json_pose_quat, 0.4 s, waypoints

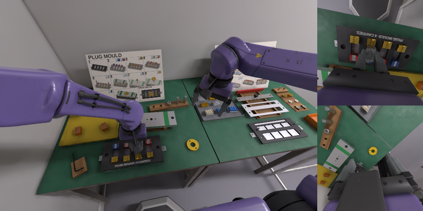R 420 -255 220, 0 0 -100, -65 -76 0, 94. L 373 40 73, -9 0 -100, 3 100 0, 26. Base. Camera 128 -13 595, 66 -11 -74, -17 -99 0
{"right": {"position": [0.420, -0.255, 0.220], "rotation": [0.000, -0.939, 0.344, -0.002], "gripper": 0.094}, "left": {"position": [0.373, 0.040, 0.073], "rotation": [0.047, -0.013, -0.999, -0.001], "gripper": 0.026}, "base": [0.000, 0.000, 0.000]}

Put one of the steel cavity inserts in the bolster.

{"right": {"position": [0.420, -0.255, 0.221]}, "left": {"position": [0.374, 0.039, 0.066], "rotation": [0.043, -0.004, -0.999, 0.000], "gripper": 0.000}}
